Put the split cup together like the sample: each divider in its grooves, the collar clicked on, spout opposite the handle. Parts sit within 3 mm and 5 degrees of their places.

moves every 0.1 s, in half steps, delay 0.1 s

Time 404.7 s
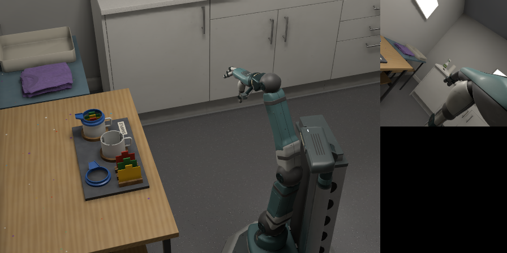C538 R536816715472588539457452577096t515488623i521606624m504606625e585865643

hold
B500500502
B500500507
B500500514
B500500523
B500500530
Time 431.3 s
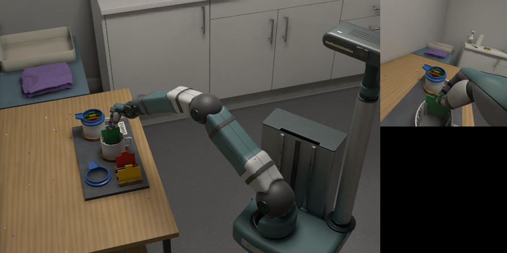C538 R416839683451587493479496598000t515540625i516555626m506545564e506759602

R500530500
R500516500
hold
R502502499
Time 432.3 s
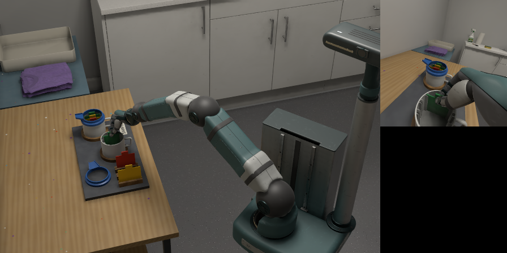C538 R416845683451587493479496598000t515539625i516556626m506545564e505762603

R500482496t500492500i499507499m500500502
R502464495500500500500t500494500i499506499m500497505
R513448479497500499500i499503500m500499504
R524442459
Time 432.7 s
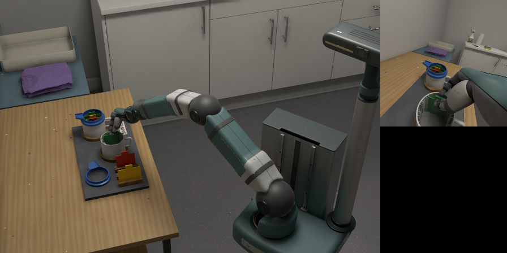C538 R416841682451587493479497598005t515532625i515562625m506543567e506759602

R539456432497498499500i500499500m500500502
R551482414497498499500m500500502
R557498403496498500500m500500502
R557502403496498500500m500500502
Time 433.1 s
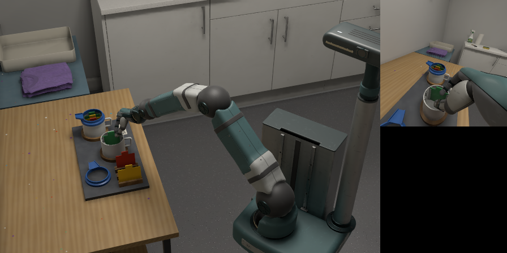C538 R425834668451587491478498598006t515532625i515562625m506543570e512746594

R556502401496496500500m500500502
R555502403m500500502
R552506407497496497500m500500502
R546512413497496497500m500500502
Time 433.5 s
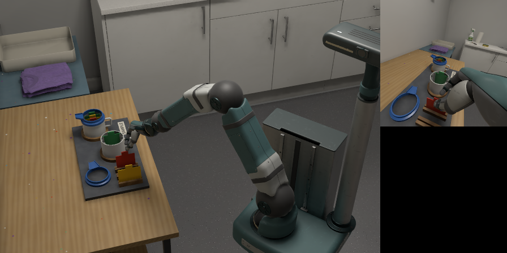C538 R438834646451586487476500597006t515532625i515562625m507543572e522732581

R534520436497496497500
R519524462497498499500m500501501
R506520484
R500514494
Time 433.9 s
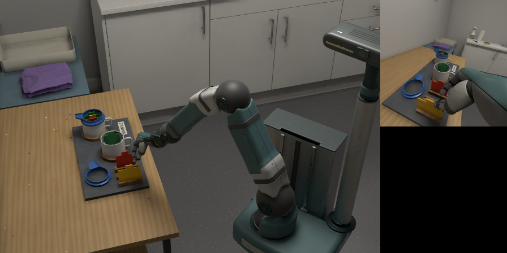C538 R443838637452586485474502597006t515532625i515562625m507543574e525730578

hold
R500504500
R500502500
hold
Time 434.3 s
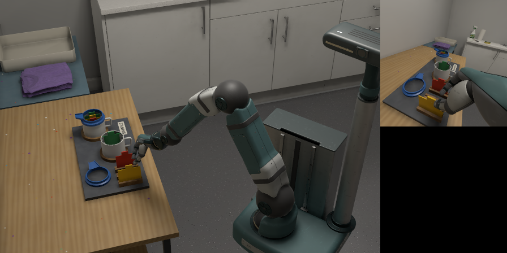C538 R443839637452587485474502597006t515532625i515562625m507544574e524730579

hold
R490504498500498500500
R482510494500496500500
R477520492500496500500
R479526491500496500500
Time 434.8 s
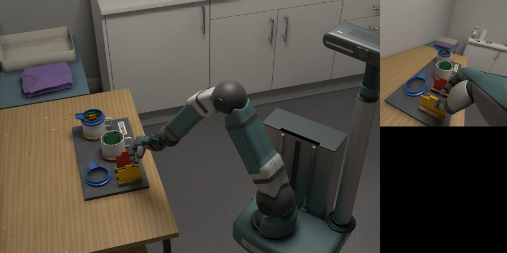C538 R441841636453587484473502596006t515532625i515562625m507544574e522731579

R484528494
R490522496
R495512498
hold
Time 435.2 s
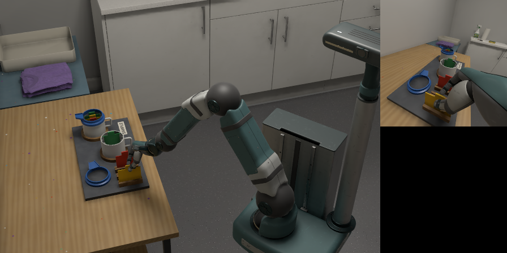C538 R438846635453587483471503596006t515532625i515562625m507544574e518734581

hold
Rt500506499i501496500
hold
Ri500496500
Rt500504500i500496500
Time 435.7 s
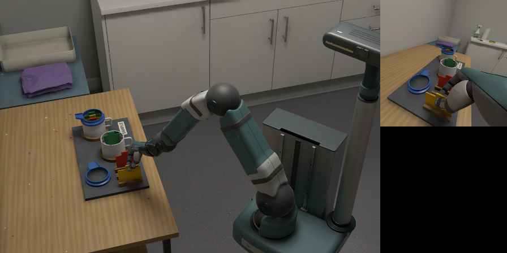C538 R438846635453587483471502596000t515536624i516559625m507544574e518734581

Ri500496500
Rt500503500i501495500
Rt500503500i501495500
Rt500502499i500497499
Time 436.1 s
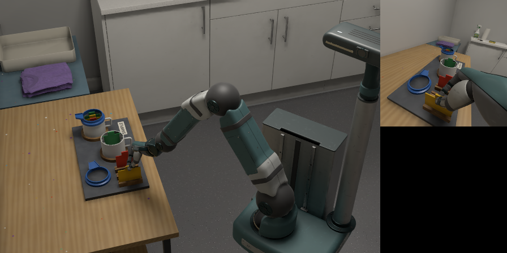C538 R438846635453587483471502596000t516539624i516555626m507544574e518734581

Rt500506498i501494497m500500497
R500502500i501495497
Rt500508498i501494498m500500497
Rm500500497
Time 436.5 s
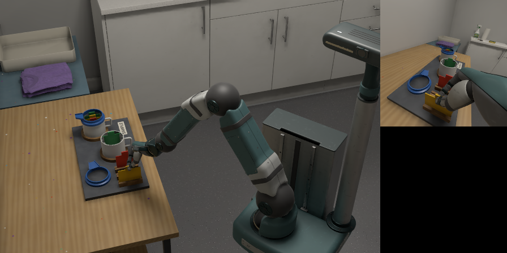C538 R438846635453587483471502596000t515539624i517554625m507544571e518734581

Rm500500497
Rt500506498i501493498m500500497
hold
Rm500500497
R500498500
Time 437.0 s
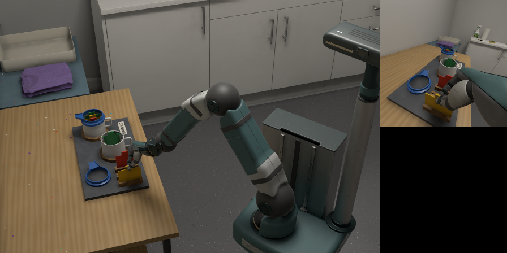C538 R438846635453587483471502596000t515540624i516555626m507544568e518734581

R500486500
R500466500
R499440498
R498418501
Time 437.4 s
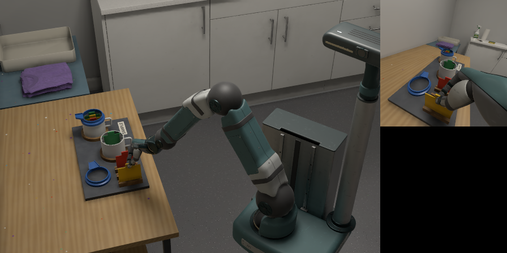C538 R438842635453587483471502596000t515540624i516554626m507544566e520733580

R496402506
R492400516
R478426546500504500500
R463458576500506500500
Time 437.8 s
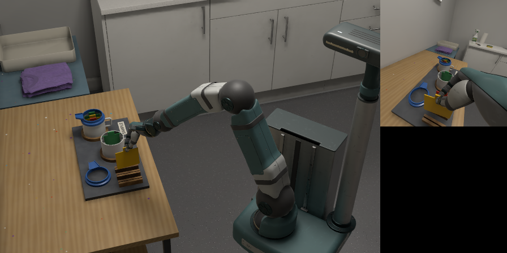C538 R436821639452587484472502596000t515540624i516554626m507544565e528727574

R453486595500508500500
R452496603500508500500
R454500602501508502500
R454502604501508502500
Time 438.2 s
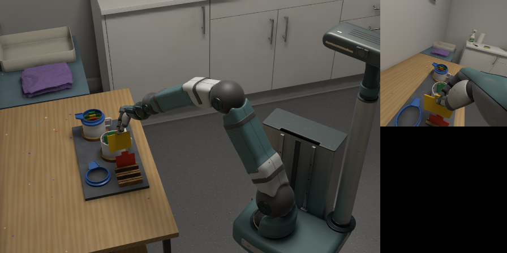C538 R426819659452587486477503597000t515540624i516554626m507544565e519736585

R457506600501506502500
R461508592501506502500t502506498m500501499
R473516565
R485524537501502502500
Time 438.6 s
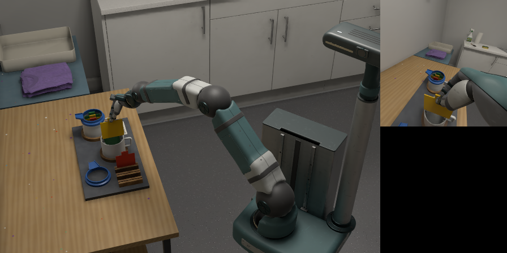C538 R419820675452587488481503598000t515540624i516554626m507545565e513745594

R495522515
R500512506
R501508502
hold
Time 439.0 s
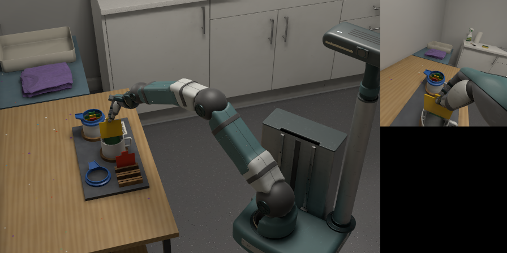C538 R417824678451587489482502598000t516540624i516554626m507545565e510750597

R500504500
hold
R502500499500500500500
hold
hold
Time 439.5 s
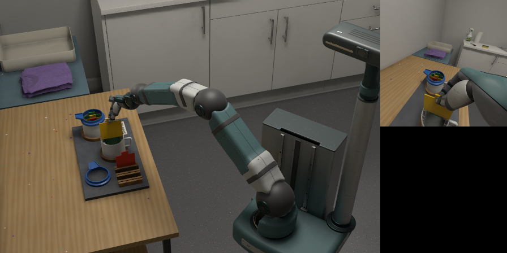C538 R417825678451587489482502598000t516540624i516554626m507545565e510750597

R500500500503498501500
R500502500505498502500
R499502498507496501500
R499502498507496501500
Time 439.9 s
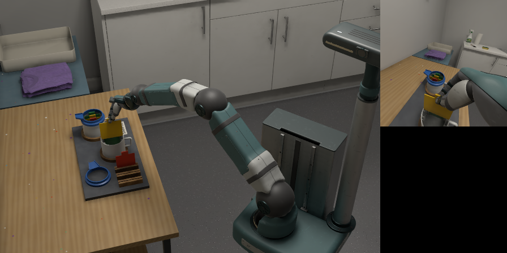C538 R417825678451586491481500598000t516540624i516554626m507545565e510750597

R499504498
R500506500
R500508500
R500512500
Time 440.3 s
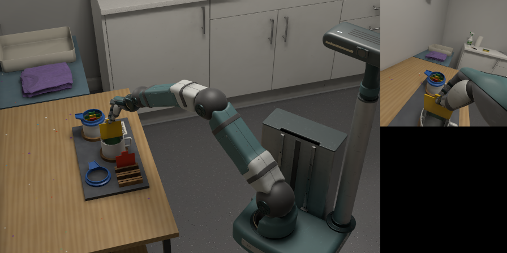C538 R417826678450586492479497598000t516540624i516554626m507545565e510750597

R502512499
R502512499
R500508500
hold
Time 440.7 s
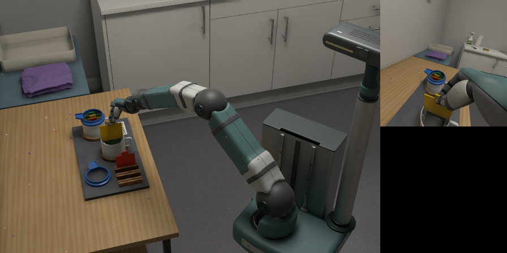C538 R417828678450586492479497598000t516540624i516554626m507545565e510751598

hold
hold
R500512500
R500526500
R499540498
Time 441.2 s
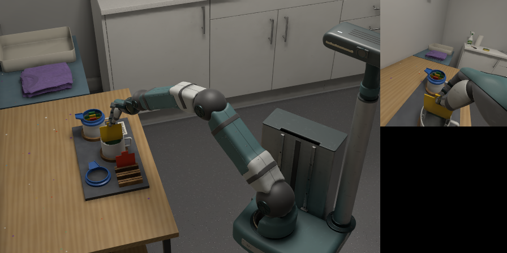C538 R417831678450586492479497598000t516540624i516554626m507545565e509752598

R500546500
R500548500
R500548500
R500538500
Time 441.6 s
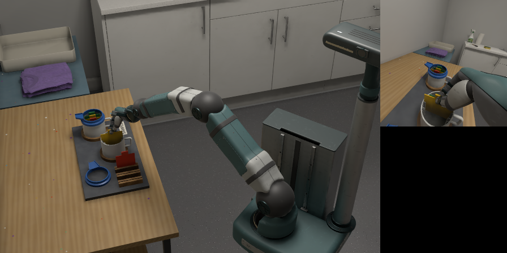C538 R417841678450586492479497598000t516540624i516554626m507545565e507756600

R500526500
R500514500
hold
hold
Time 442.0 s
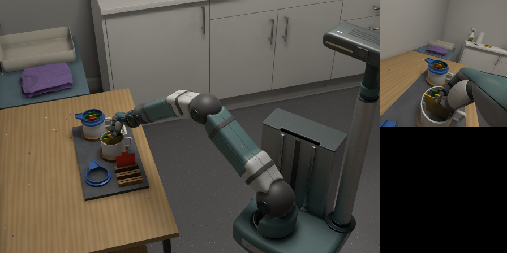C538 R417844678450586492479497598000t516540624i516554626m507545565e506758601

hold
Rt501503499i501497499
R501498497t500501500i500499500
R500498496t500498500i500502500
R502494495t500496500i499504500
